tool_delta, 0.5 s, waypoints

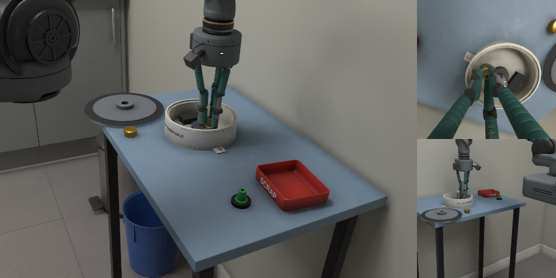R 35 421 857, 0 100 0, -99 0 -17, 15. Camera 477, 4 48 87, 100 -7 0

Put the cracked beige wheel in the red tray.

R547471450500500500494
